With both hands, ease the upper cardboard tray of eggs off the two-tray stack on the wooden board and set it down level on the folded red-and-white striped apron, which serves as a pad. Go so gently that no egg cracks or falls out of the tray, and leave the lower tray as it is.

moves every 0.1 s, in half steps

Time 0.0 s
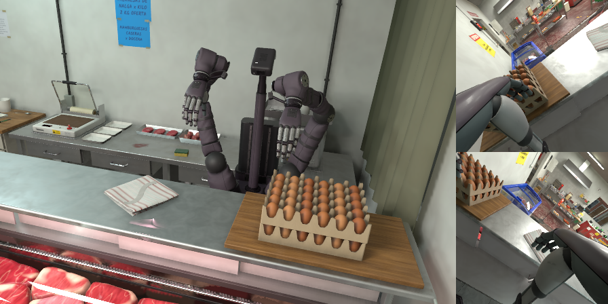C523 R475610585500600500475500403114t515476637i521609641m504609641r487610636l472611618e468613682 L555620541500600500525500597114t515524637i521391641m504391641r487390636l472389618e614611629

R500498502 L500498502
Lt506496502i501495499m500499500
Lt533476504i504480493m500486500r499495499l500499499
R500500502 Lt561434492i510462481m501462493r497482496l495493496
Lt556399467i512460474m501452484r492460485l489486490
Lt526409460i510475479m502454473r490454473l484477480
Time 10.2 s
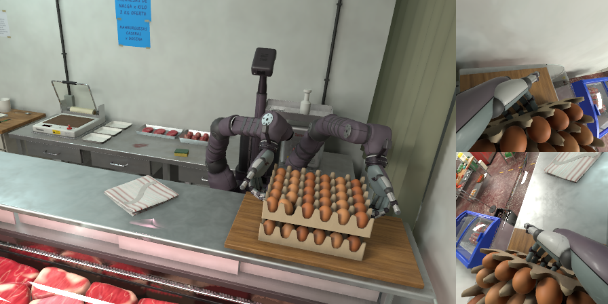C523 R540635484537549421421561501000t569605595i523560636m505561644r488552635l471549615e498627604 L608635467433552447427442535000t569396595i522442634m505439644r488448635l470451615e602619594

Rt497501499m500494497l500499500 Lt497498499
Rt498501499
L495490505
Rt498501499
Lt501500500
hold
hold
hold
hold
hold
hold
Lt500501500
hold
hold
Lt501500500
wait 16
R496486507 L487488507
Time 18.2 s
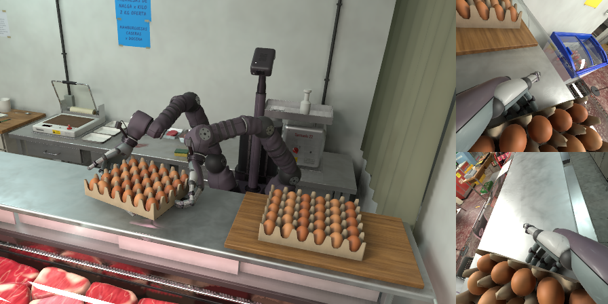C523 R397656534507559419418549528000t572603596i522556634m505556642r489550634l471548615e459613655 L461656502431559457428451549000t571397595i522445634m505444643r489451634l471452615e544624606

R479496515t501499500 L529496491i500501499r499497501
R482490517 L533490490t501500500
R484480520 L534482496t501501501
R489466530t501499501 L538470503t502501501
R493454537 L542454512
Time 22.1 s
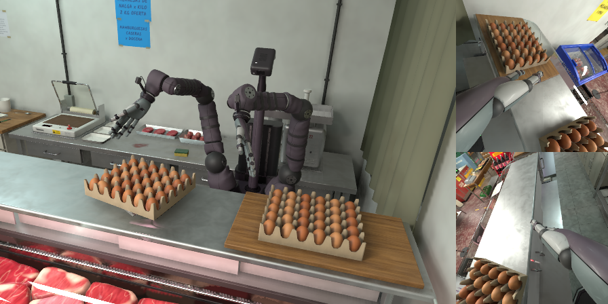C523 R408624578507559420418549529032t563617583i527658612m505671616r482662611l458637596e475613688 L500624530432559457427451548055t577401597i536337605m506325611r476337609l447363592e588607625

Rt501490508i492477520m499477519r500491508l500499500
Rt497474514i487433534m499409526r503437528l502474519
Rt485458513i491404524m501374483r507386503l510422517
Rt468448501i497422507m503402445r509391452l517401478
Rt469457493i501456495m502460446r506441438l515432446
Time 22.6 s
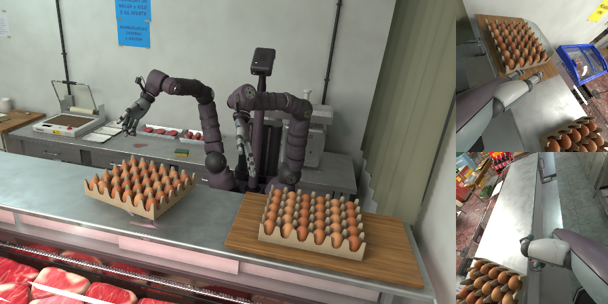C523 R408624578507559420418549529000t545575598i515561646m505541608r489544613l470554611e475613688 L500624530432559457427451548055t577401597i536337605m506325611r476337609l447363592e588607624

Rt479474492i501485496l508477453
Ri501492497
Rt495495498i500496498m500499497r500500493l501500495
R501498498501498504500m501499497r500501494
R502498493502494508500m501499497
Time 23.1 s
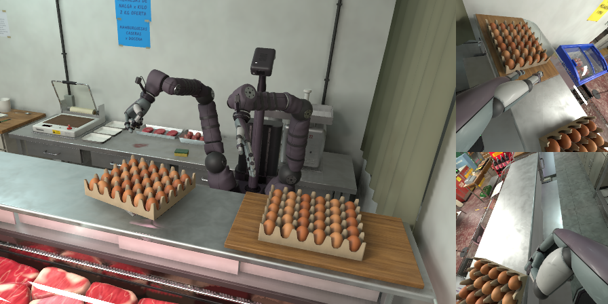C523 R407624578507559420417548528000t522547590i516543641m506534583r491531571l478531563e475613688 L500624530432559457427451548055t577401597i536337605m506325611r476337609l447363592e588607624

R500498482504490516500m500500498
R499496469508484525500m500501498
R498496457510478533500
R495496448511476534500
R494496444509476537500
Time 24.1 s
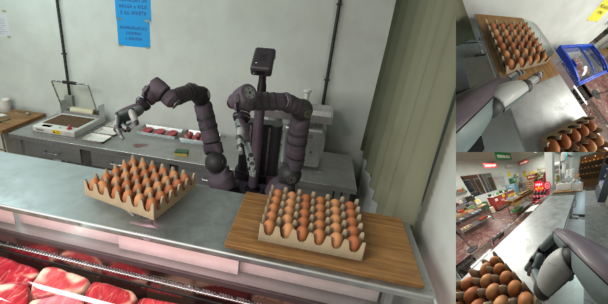C523 R404624558500572430400503502000t522547589i516543640m507535580r491532570l478531563e470611678 L500624530432559457427451548055t577401597i536337605m506325611r476337609l447363592e588607625

R496500441509476537500
R496502441509476537500
R494504442509476535500
R494504442509476537500
R494506442507476537500
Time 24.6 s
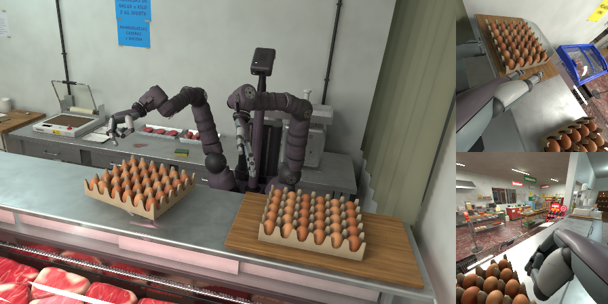C523 R402625544492576436405476483000t522547589i516543640m507535580r491532570l478531563e466611670 L500624530432559457427451548055t577401597i536337605m506325611r476337609l447363592e588607625

R494508444507476537500
R494510444509476535500
R494512444509476535500
R496512443509476535500
R497514445509476537500
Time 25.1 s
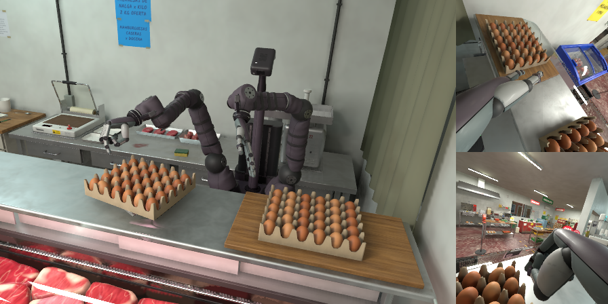C523 R399628531483577439420453463000t522547589i516543640m507535580r491532570l478531563e462612663 L500624530432559457427451548055t577401597i536337605m506325611r476337609l447363592e588607625

R495516446509476537500
R495516448509476537500
R496518450509476535500
R498518451509474535500
R497518455508476533500
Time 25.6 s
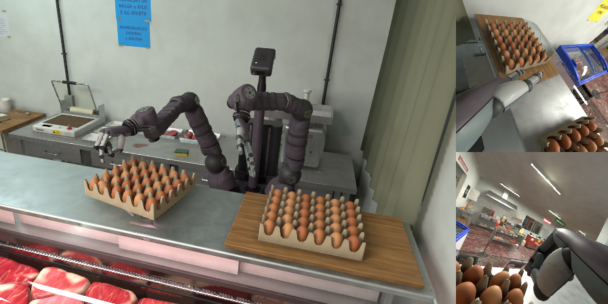C523 R397632519472576441444437446000t522547589i516543640m507535580r491532570l478531563e458614655 L500624530432559457427451548055t577401597i536337605m506325611r476337609l447363592e588607625

R497516462508478531500
R498514467506482525500
R500510475504488517500
R502508481502492510500
R501502489
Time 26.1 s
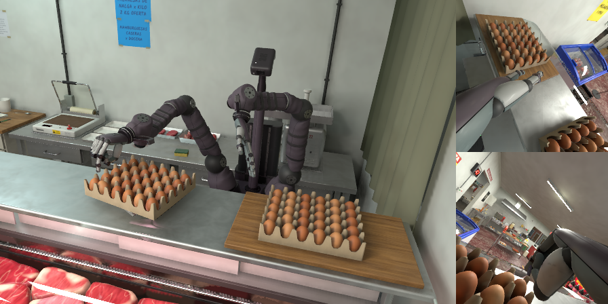C523 R396636512466574441462432437000t522547589i516543640m507535580r491532570l478531563e454616650 L500624530432559457427451548055t577401597i536337605m506325611r476337609l447363592e588607625

R501500494
R501498498
hold
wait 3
R503496503
R503496503500500502500
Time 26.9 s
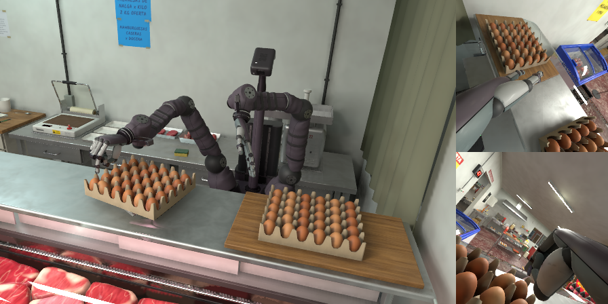C523 R396636511467573441463432437000t522547589i516543640m507535580r491532570l478531563e453617649 L500624530432559457427451548055t577401597i536337605m506325611r476337609l447363592e588607625

hold
hold
hold
R500510500
R495524497
R495534497
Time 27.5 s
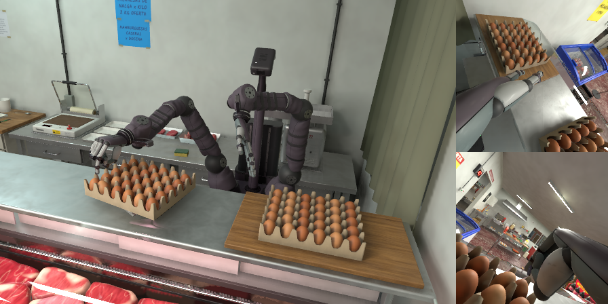C523 R395638510466573441464432436000t522547589i516543640m507535580r491532570l478531563e452617649 L500624530432559457427451548055t577401597i536337605m506325611r476337609l447363592e588607625

R498534499
R502528501
R504520501
R506510501
R508504500
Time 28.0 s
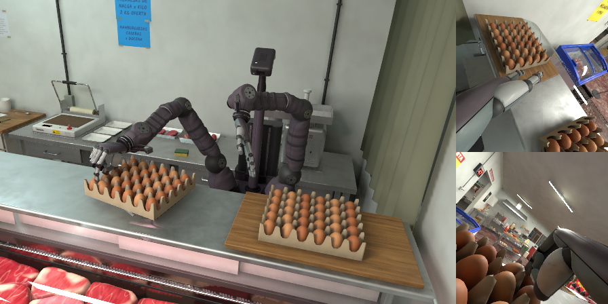C523 R395644510466573441464432436000t522547589i515543641m507535580r491532570l478531563e449619649 L500624530432559457427451548055t577401597i536337605m506325611r476337609l447363592e588607625

R508500500
R510496500i500499500
R512494497
R512494497
R512494497
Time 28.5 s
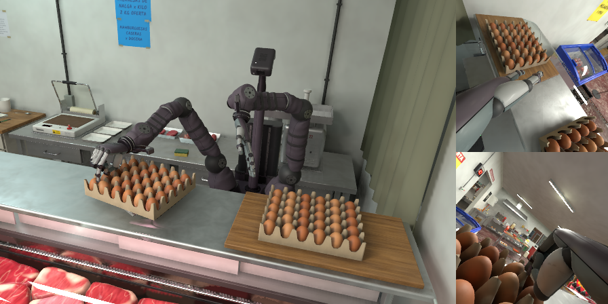C523 R396644509466573441464432436000t522547589i515543641m507535580r491532570l478531563e450619648 L500624530432559457427451548055t577401597i536337605m506325611r476337609l447363592e588607625

R512494497
R510494500
R510494500
R510496500
hold
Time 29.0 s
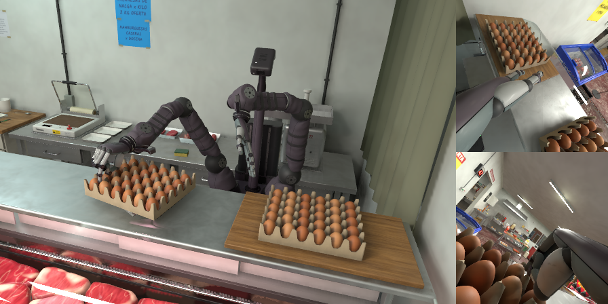C523 R398643508466573441464432436000t522547589i515543641m507535580r491532570l478531563e451618648 L500624530432559457427451548055t577401597i536337605m506325611r476337609l447363592e588607625

hold
R504496501
hold
hold
hold
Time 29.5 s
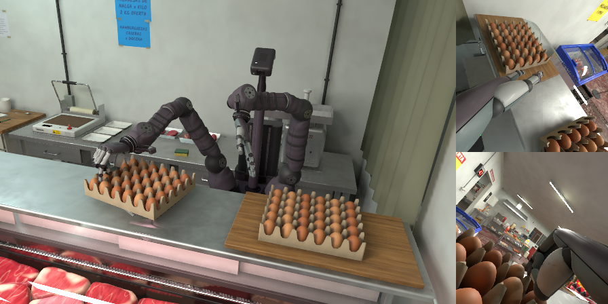C523 R398643508466573441464432436000t522547589i515543641m507535580r491532570l478531563e451618648 L500624530432559457427451548055t577401597i536337605m506325611r476337609l447363592e588607625

R502496501
R500494502
R501490504
R501484504
R501474504
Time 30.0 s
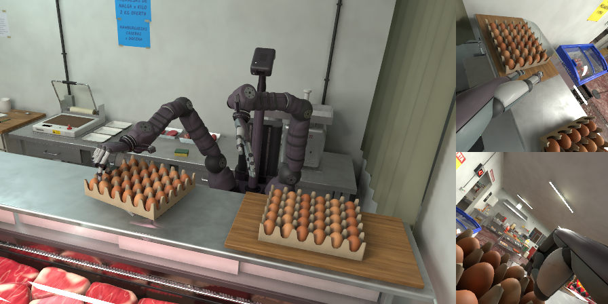C523 R398642508466573441464432436000t522547589i515543641m507535580r491532570l478531563e451618648 L500624530432559457427451548055t577401597i536337605m506325611r476337609l447363592e588607625

R499460504
R499450504
R501460504
hold
R500492502
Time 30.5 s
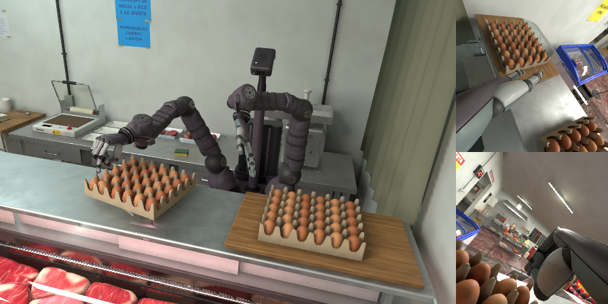C523 R397635509466573441464432436000t522547589i515543641m507535580r491532570l478531563e453617648 L501624530432559457427451548055t577401597i536337605m506325611r476337609l447363592e588607625

hold
hold
R499508504
R496520507
R490534509
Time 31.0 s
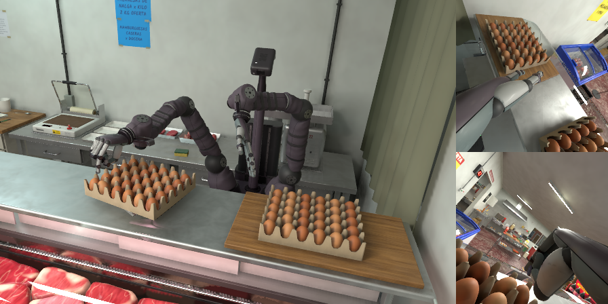C523 R397636509466573441464432436000t522547589i515543641m507535580r491532570l478531563e453617648 L500624530432559457427451548055t577401597i536337605m506325611r476337609l447363592e588607625

R490538509
R494536508
R499528504
R503518503
R504510501
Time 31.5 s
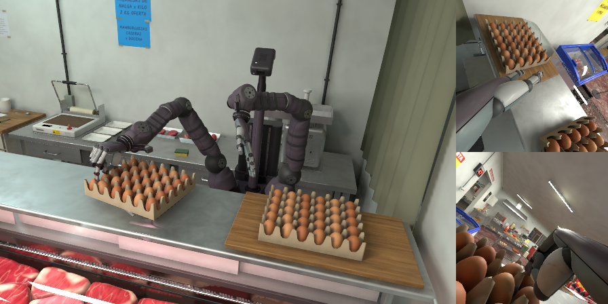C523 R395643510466573441464432436000t522547589i515543641m507535580r491532570l478531563e450619649 L500624530432559457427451548055t577401597i536337605m506325611r476337609l447363592e588607625

R504504501
R506500501
R508498500
R510496498
R510494498
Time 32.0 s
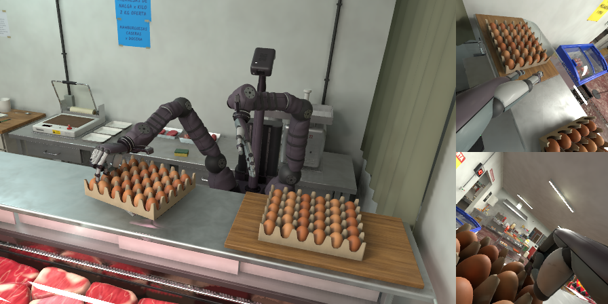C523 R396644510466573441464432436000t522547589i515543641m507535580r491532570l478531563e449619649 L500624530432559457427451548055t577401597i536337605m506325611r476337609l447363592e588607625

R510494498
hold
R506496500
hold
hold
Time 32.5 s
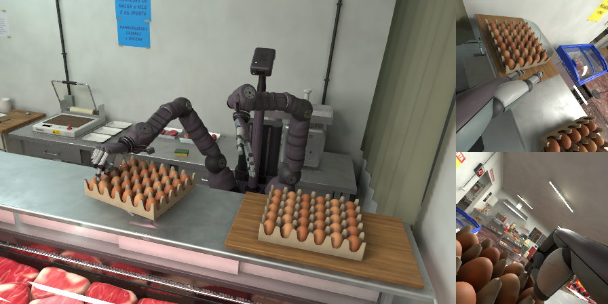C523 R396644509466573441464432436000t522547589i515543641m507535580r491532570l478531563e450619648 L500624530432559457427451548055t577401597i536337605m506325611r476337609l447363592e588607625

hold
R506496501
R508496500
R508496500
R508496500
